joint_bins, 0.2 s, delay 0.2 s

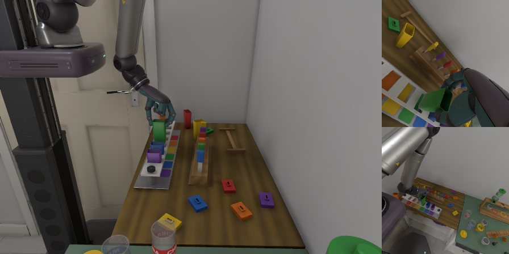R joints 23 61 17 139 20 -62 -35, 363 -53 146, -2 -24 -97, 100 -10 0, 41, tips 15 19 124, 23 75 125, 6 75 125, -10 42 56, -22 42 51. Torso joints 946. Camera 438 -843 493, 4 91 -42, 100 -4 1

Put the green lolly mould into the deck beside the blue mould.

128 128 128 128 127 128 128 69 128 128 128 128 128 128 128 128 128 128 128 128 128 128 128 128
